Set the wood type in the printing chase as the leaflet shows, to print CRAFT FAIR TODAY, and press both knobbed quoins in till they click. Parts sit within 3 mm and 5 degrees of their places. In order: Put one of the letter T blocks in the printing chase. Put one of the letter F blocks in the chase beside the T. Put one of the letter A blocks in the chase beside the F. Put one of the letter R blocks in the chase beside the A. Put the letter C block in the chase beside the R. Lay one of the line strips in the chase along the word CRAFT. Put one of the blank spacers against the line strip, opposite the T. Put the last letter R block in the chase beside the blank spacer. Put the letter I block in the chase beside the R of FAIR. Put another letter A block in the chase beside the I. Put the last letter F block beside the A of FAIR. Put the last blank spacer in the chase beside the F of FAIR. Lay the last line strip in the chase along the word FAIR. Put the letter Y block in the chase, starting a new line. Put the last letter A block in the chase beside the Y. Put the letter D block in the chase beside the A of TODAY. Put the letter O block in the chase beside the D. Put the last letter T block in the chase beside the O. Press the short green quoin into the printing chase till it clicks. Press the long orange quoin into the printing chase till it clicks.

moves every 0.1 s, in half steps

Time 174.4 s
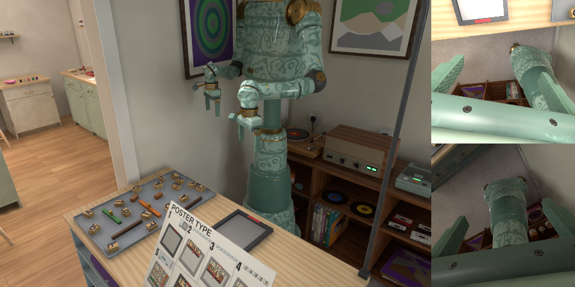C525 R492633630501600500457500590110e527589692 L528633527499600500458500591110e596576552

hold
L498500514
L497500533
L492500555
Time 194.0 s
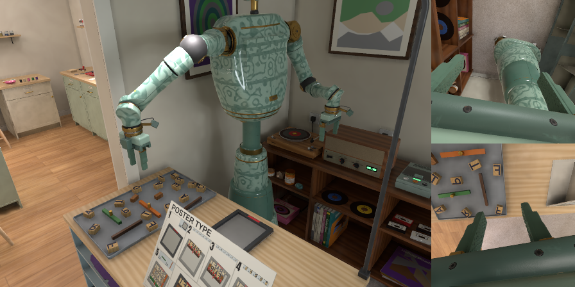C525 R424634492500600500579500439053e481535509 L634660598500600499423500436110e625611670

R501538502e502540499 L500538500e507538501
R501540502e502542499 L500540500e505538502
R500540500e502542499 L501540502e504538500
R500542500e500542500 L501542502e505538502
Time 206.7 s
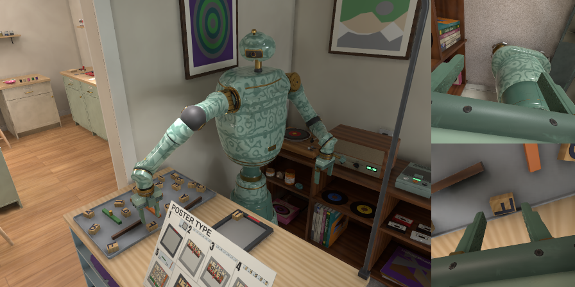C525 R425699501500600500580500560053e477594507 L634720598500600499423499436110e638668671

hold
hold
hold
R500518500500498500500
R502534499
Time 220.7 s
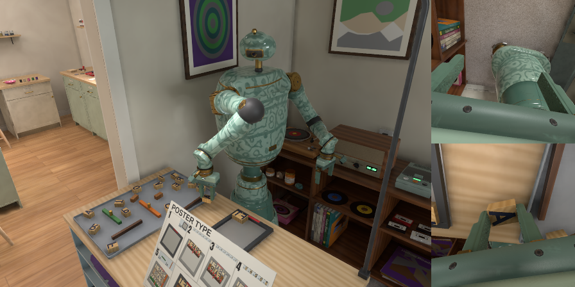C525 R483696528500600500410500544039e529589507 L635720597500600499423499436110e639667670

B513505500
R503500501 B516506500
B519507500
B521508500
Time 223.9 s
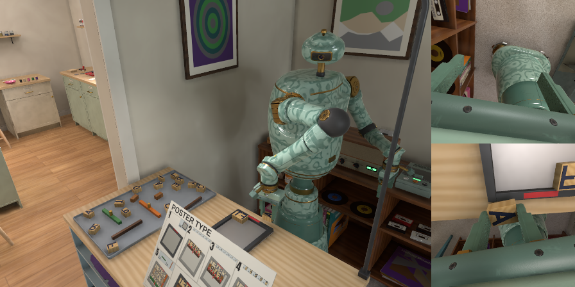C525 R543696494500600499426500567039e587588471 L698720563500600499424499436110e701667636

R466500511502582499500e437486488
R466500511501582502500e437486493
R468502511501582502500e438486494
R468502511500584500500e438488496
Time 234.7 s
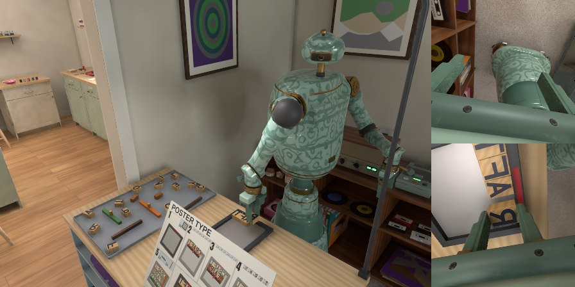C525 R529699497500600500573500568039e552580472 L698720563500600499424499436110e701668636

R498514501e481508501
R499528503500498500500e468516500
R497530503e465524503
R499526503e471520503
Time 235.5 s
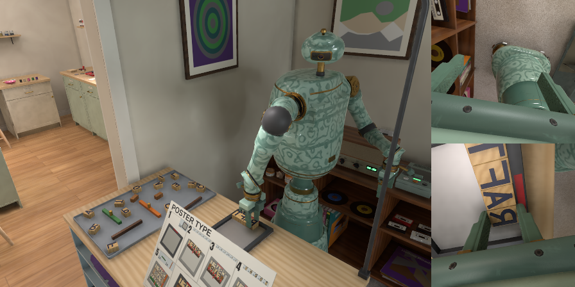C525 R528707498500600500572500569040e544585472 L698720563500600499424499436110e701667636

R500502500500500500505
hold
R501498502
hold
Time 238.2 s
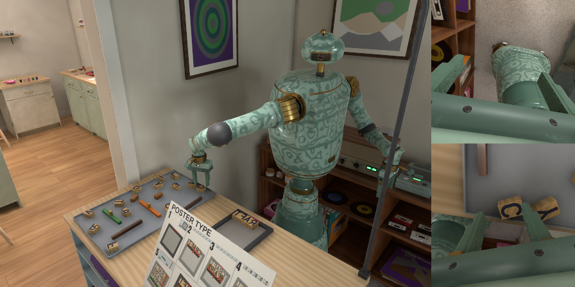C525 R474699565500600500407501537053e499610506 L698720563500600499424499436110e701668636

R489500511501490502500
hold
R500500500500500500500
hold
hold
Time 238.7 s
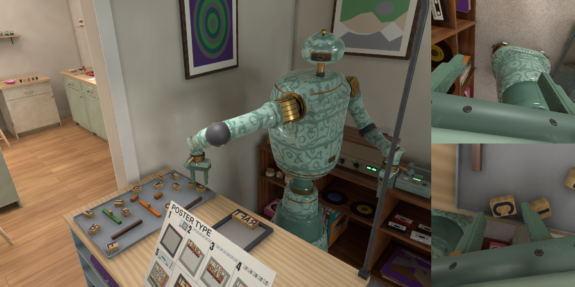C525 R472699567500600500406500533053e498610508 L698720563500600499424499436110e701668636

R500514500
R503528501500502500500
R503532501
R500528500
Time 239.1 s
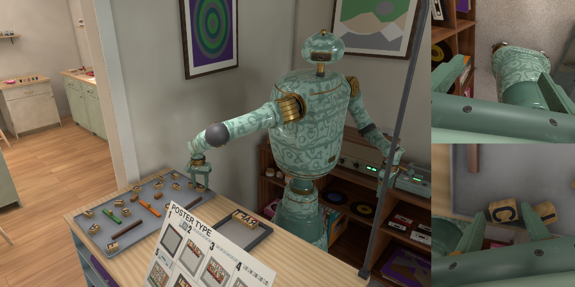C525 R473705567500600500406500534053e497612510 L698720563500600499424499436110e701668636

R500518500
R500508500
hold
hold
R500500500500500500477
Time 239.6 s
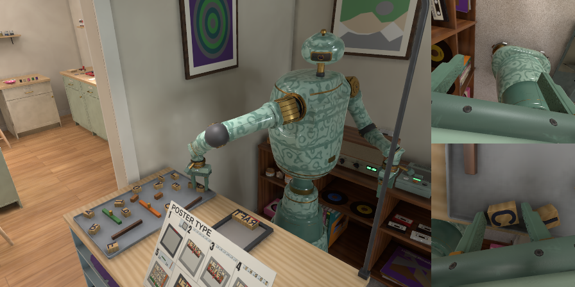C525 R473707567500600500406500534053e497613511 L698720563500600499424499436110e701668636

hold
hold
hold
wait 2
R500476500
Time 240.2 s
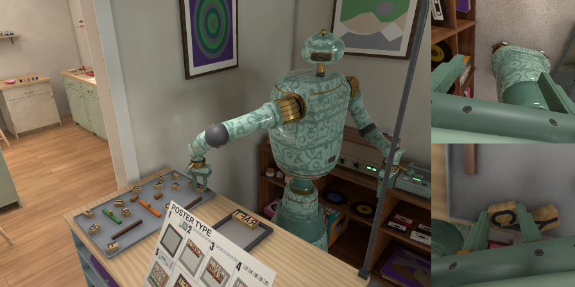C525 R473707567500600500406500534039e497613511 L698720563500600499424499436110e701668636

R503452497
R517446483500492500500
R533452463500482500500
R551470439499474498500
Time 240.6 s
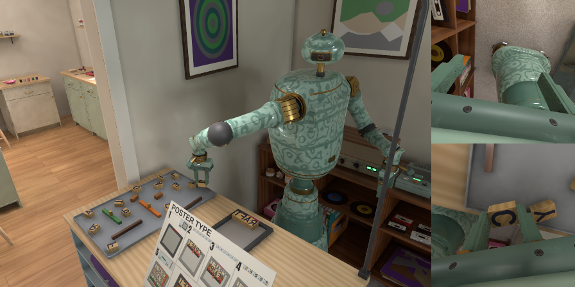C525 R476696563499600500404499528039e501608503 L698720563500600499424499436110e701668636

R567490420499466498500
R577500407499460498500
R581500401499458498500
R583498401500458500500
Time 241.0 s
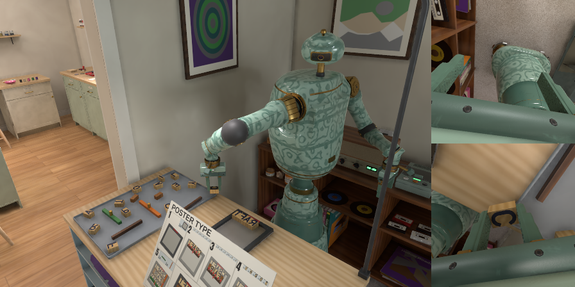C525 R492695543500600500400500499039e515600487 L698720563500600499424499436110e701668636

R583498401500458500500
R583498399499458498500
R583498401499458498500
R581498401500458500500
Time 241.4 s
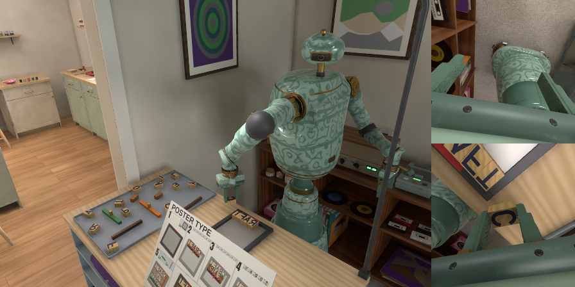C525 R510695520500600500405500468039e535589475 L698720563500600499424499436110e701668636

R581500401500458500500
R580506404499458498500
R576512410497460499500
R559516427498470501500
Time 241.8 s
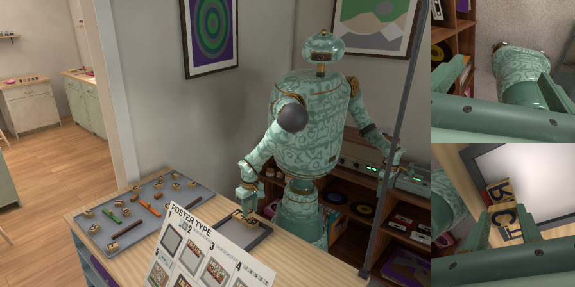C525 R528697499500600500420500440039e559582470 L698720563500600499424499436110e701668636

R542514449500480500500
R523508472499488498500e515494500
R507502486499494498500
R503500497
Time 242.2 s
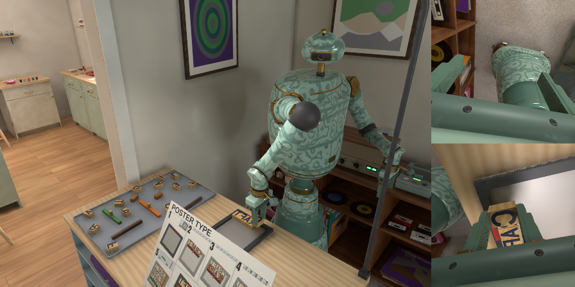C525 R534699491500600500427500431039e565582470 L698720563500600499424499436110e701667636

hold
hold
hold
R499512498
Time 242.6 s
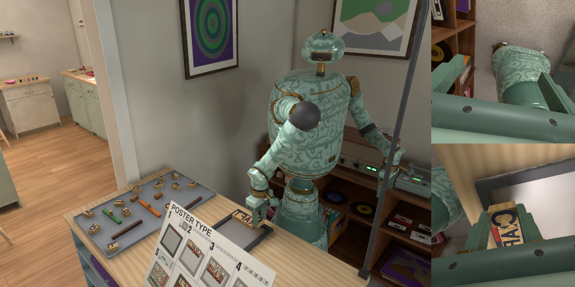C525 R534699491500600500427500431039e565582470 L698720563500600499424499436110e701667636

R502526495500502500500
R503530497
R501526502
R500520504
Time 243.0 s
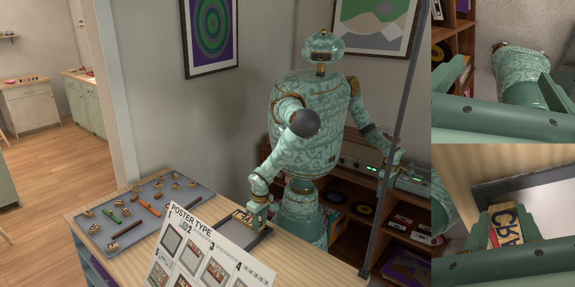C525 R535705490500600500427500432039e565588469 L698720563500600499424499436110e701667636

R500512504
hold
R500502500500500500510
R500502500500500500505
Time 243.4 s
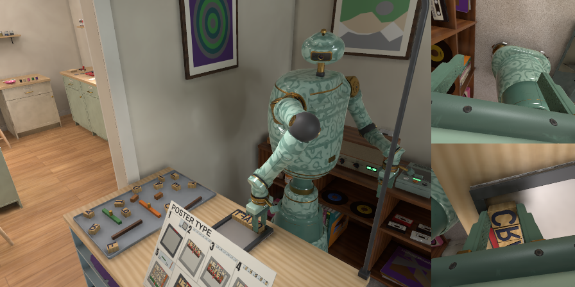C525 R535707491500600500427500432049e565590468 L698720563500600499424499436110e701667636

hold
hold
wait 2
R498478501
R494460502e495458509
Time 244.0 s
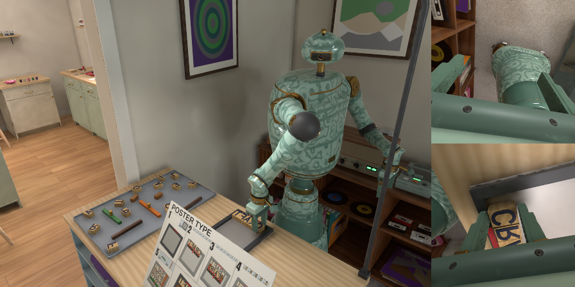C525 R534705491500600500427500432044e565588469 L698720563500600499424499436110e701667636

R483460511500510500500e480460510
R464470523500522500486e462474508
R439484537500534500500e436494508
R421496546500544500500e416508510
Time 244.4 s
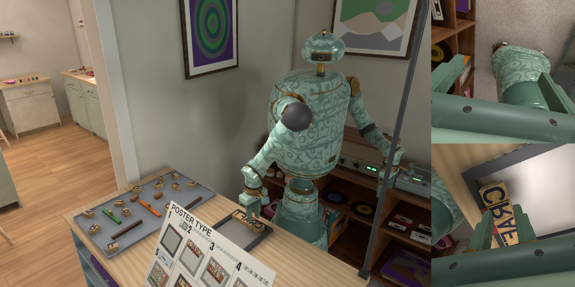C525 R527699496500600500417500444030e557582471 L698720563500600499424499436110e701668636

R412500554500550500500e407516515
R404500557500554500500e406520522
R403500560500554500500
R405500559501554502500
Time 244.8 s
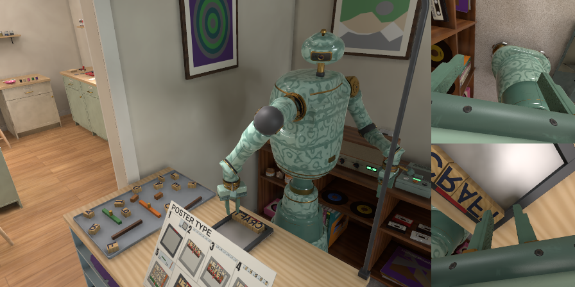C525 R506699508501600500402501481030e536587475 L698720563500600499424499436110e701668636

R403500560501554502500
R403500560500556500500
R403500560500556500500
R403500560501554502500
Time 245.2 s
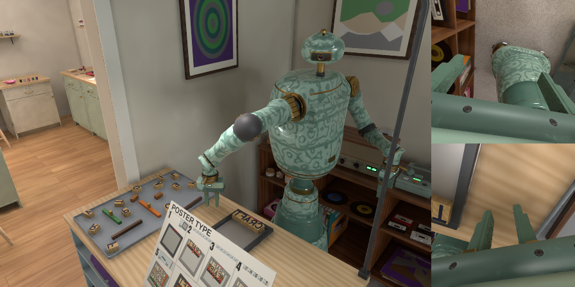C525 R485699522501600500403501523030e521595482 L698720563500600499424499436110e701668636

R405502559501552502500
R410502555501550502500
R429502543501540502500
R451502528500530500500
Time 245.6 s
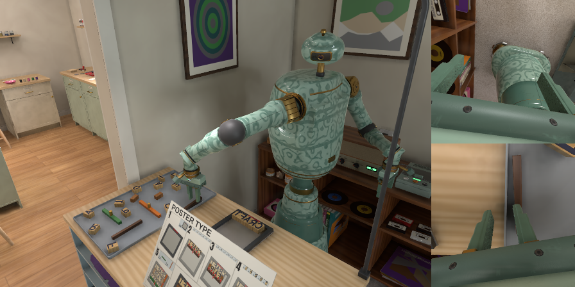C525 R466699534500600500417500556030e509603492 L697720563500600499424499436110e701668636

R472500515500516500500
R488500507501506502500
R496500501
hold
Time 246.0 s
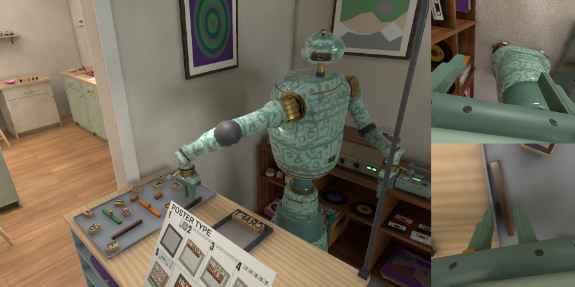C525 R462699536500600500422500563030e507604494 L698720563500600499424499436110e701668636

hold
R497522499498502501500
R496542500498504501500
R496542501500504500500
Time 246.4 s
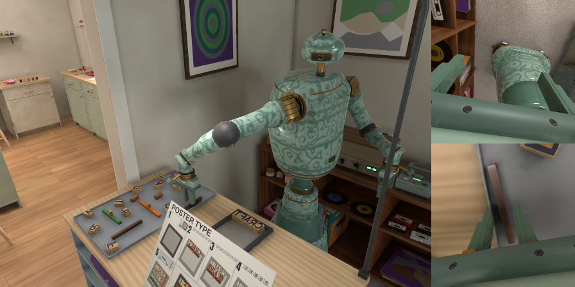C525 R462705536500600500423500564030e505606497 L698720563500600499424499436110e701668636

R498532501
R500518500
hold
hold
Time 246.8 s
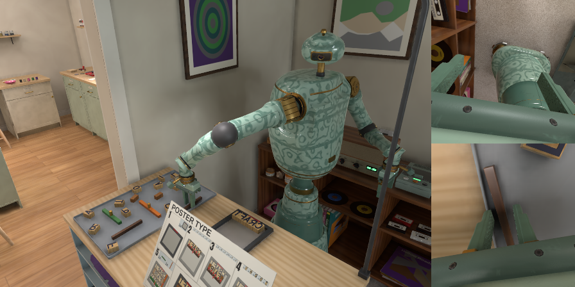C525 R462708536500600500424500565030e504607499 L698720563500600499424499436110e701668636

R500504500500500500470
hold
hold
hold
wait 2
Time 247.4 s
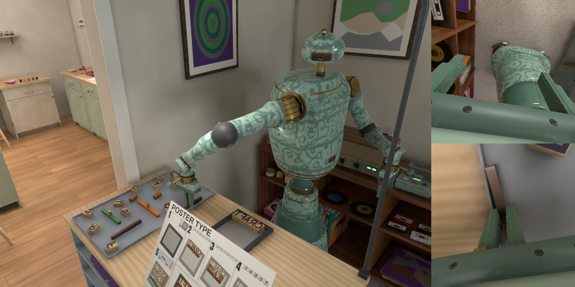C525 R462708536500600499424501565011e504607499 L698720563500600499424499436110e701668636

R501480502
R502458499500498500500
R515448490500488500500
R536452477502474499500
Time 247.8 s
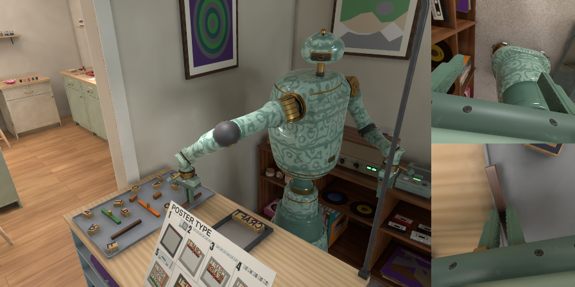C525 R463701535500600499421500562011e507604494 L697720563500600499424499436110e701668636

R556470461502460499500
R570490449499448498500
R580498441499440498500
R586498436499436498500
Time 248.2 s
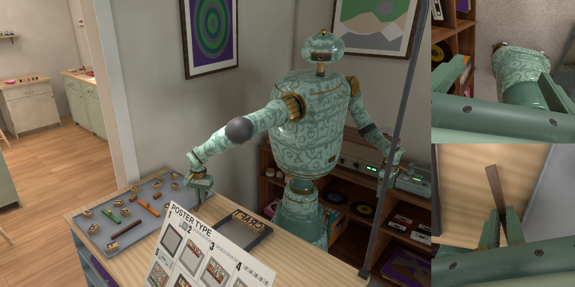C525 R478697524500600500404500528011e518597484 L698720563500600499424499436110e701668636

R591498436500436500500
R591498436500434500500
R588498435499434498500
R586500436499434498500
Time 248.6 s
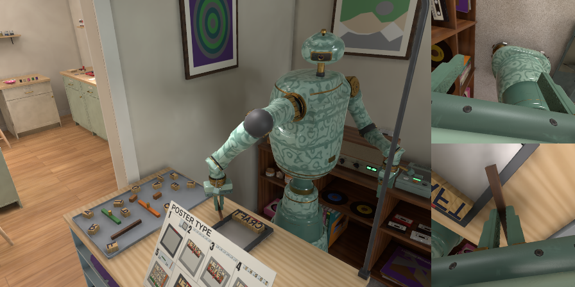C525 R497697509500600500402500478011e533588476 L698720563500600499424499436110e701668636

R585506438500436500500
R581510442500440500500
R565510453499452498500
R545508467499468498500
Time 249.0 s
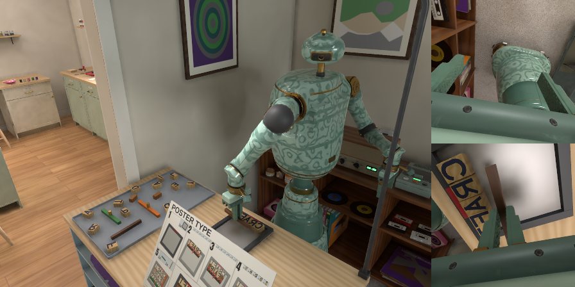C525 R514699497500600500421500439011e547584472 L698720563500600499424499436110e701668636

R525504482500482500500
R510502492500492500500
R503500497
R500500500
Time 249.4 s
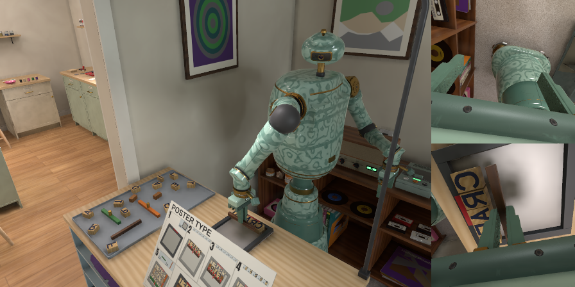C525 R518700494500600500427500432011e550584471 L698720563500600499424499436110e701668636

hold
hold
R499512503500498500500e486506501
R499524503e481520501
R499526503
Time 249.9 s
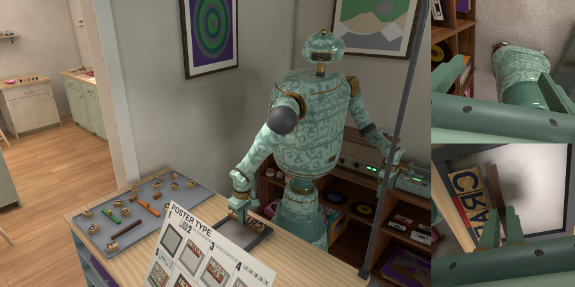C525 R518703494500600500427500431011e548586471 L698720563500600499424499436110e701668636

R499522503
R499514503
R496508506
R496506506
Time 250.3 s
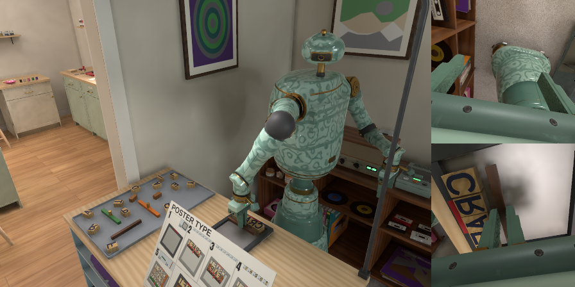C525 R518706494500600500427500431011e547589471 L698720563500600499424499435110e701668636

R496508506500500500510
R495506504500500500506
hold
hold
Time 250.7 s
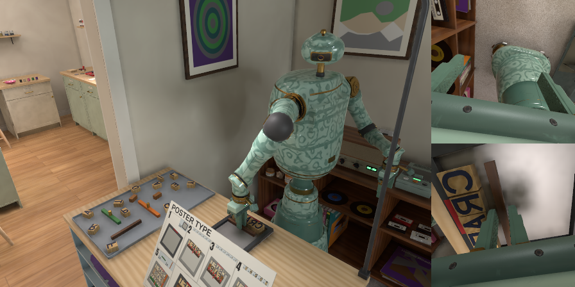C525 R517708495500600500427500431017e546590471 L697720563500600499424499436110e701668636

hold
hold
hold
R500488500
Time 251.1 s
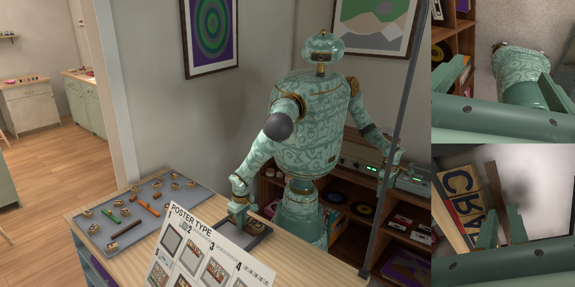C525 R517707495500600500427500431017e546590471 L698720563500600499424499436110e701668636

R500478500
R491482495
R485494489500500500483
R481504484
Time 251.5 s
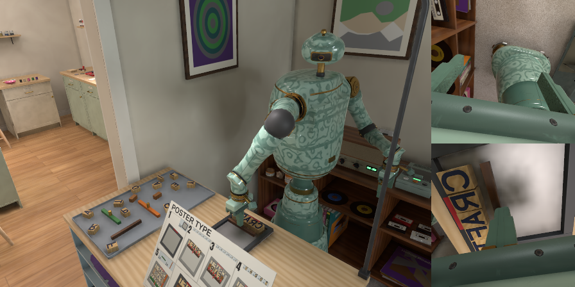C525 R515704493500600500427500431000e546587471 L698720563500600499424499436110e701668636

R480512482e484504502
R489522489e478512504
R499528498
R510520509
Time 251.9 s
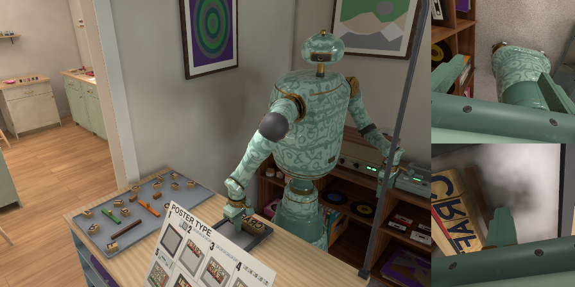C525 R513709492500600500427500431000e543590472 L697720563500600499424499435110e701668636

R517506515
R517500517
R514500514
R507500508
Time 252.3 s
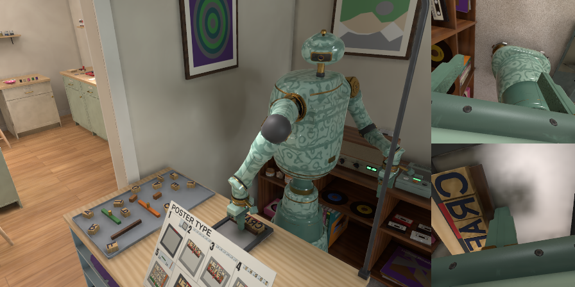C525 R517710495500600500427500431000e544592471 L698720563500600499424499436110e701668636

hold
hold
R497476497
R490452497
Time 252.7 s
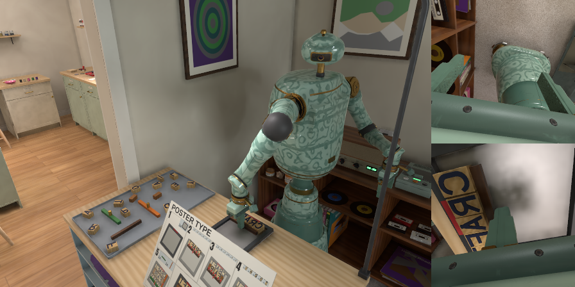C525 R516706494500600500427500431000e545590471 L698720563500600499424499436110e701668636

R480448508
R464456523500500500540
R442474538500498500540e462494513
R427494548500498500540
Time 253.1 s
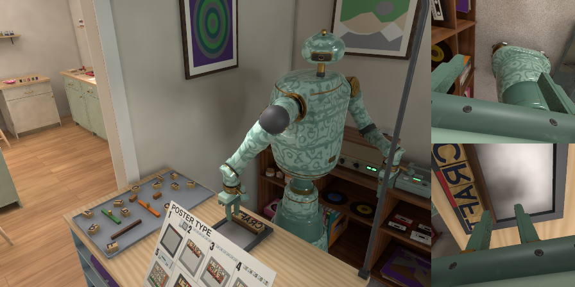C525 R506699500500600500428500431043e543585473 L698720563500600499424499436110e701668636

R417502556500498500519
R411500559500498500500
R413498558500498500500
R417500556500496500500
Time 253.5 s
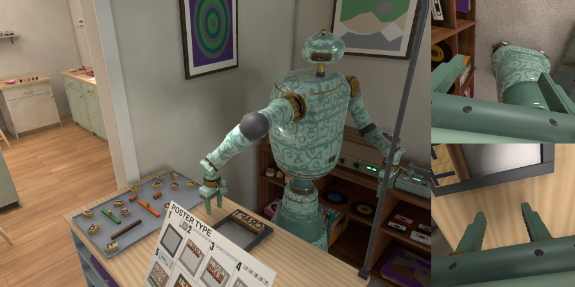C525 R488699513501600500429501429053e528592478 L698720563500600499424499436110e701668636

R434500545
R454500531
R474500517
R488498509
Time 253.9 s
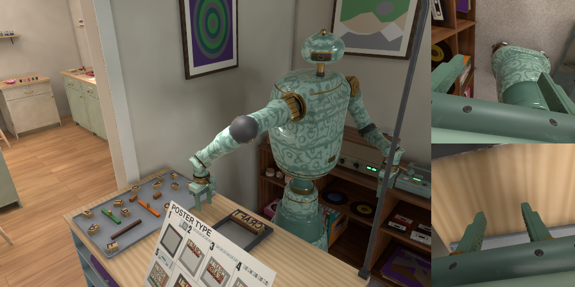C525 R479699519501600500430501428053e520596483 L698720563500600499424499436110e701668636

hold
R498500501
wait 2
B499500500
B490499500
